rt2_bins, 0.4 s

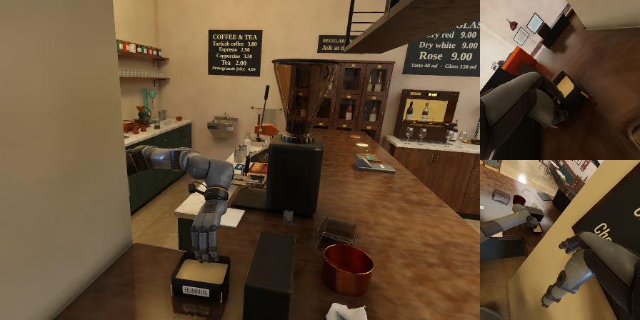R 371 -2 470, 0 0 -100, 100 0 0, 96, tips 17 -13 122, 29 106 124, 6 107 125, -18 107 121. L 814 196 45, 24 -2 -97, -67 72 -18, 10, tips 17 -32 123, 25 -60 125, 6 -58 125, -13 -57 121. Camera 1359 -63 477, -81 52 -29, 53 85 4

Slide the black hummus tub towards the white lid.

0 128 128 128 128 128 128 0 128 128 128 128 128 128 128 128 128 128 128 128 128 128 128 128 128 128 251 128 124 128 128 132 128 128 125 128 128 128 127
